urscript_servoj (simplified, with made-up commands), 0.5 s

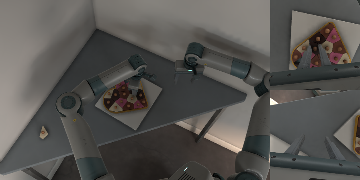R joints 96 37 -89 97 -85 94 -109, 628 -193 97, 0 0 -100, 17 99 0, 74. L joints 92 19 -91 87 91 -89 135, 648 51 38, 0 0 -100, -92 38 0, 26. Torso joints 596. Base. Camera 7 197 1374, 43 -10 -90, -17 -98 2
right: servoj([1.6786, 0.6402, -1.5491, 1.6973, -1.4772, 1.6429, -1.9096])
right: rq_move(108)
left: servoj([1.5988, 0.3375, -1.5910, 1.5221, 1.5920, -1.5600, 2.3603])
left: rq_move(203)
set_torso([0.596])
set_base([0.000, 0.000, 0.0000])

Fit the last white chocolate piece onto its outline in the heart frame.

left: servoj([1.6306, 0.3577, -1.5678, 1.5403, 1.6203, -1.5950, 2.3591])
set_base([0.000, 0.000, -0.0001])
